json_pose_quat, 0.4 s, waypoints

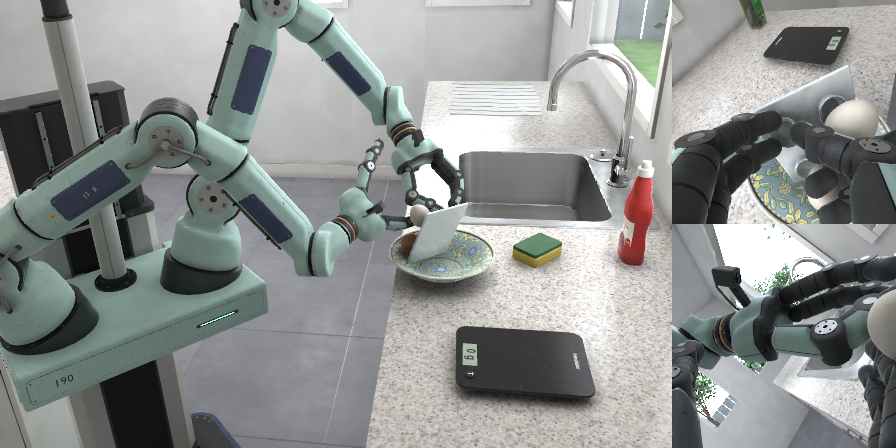R 263 555 173, -23 95 19, 48 28 -83, 152, tips 0 -92 177, 15 90 178, -15 90 178. L 360 600 138, 81 -11 -58, -26 -95 -19, 7, tips 0 17 175, 15 -11 174, -15 -13 176. Camera 1280 -304 749, -74 50 -45, 58 81 -4
{"right": {"position": [0.263, 0.555, 0.173], "rotation": [0.761, -0.587, -0.247, -0.124], "gripper": 0.152, "thumb": [0.000, -0.092, 0.177], "index": [0.015, 0.090, 0.178], "middle": [-0.015, 0.090, 0.178]}, "left": {"position": [0.360, 0.600, 0.138], "rotation": [0.023, -0.874, 0.159, -0.458], "gripper": 0.007, "thumb": [0.000, 0.017, 0.175], "index": [0.015, -0.011, 0.174], "middle": [-0.015, -0.013, 0.176]}}

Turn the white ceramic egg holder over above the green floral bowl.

{"right": {"position": [0.300, 0.555, 0.188], "rotation": [0.786, -0.595, -0.160, -0.057], "index": [0.015, 0.091, 0.177]}, "left": {"position": [0.386, 0.600, 0.133], "rotation": [0.008, -0.920, 0.161, -0.358], "gripper": 0.000, "thumb": [0.000, -0.004, 0.164], "index": [0.015, 0.000, 0.169], "middle": [-0.015, 0.003, 0.169]}}
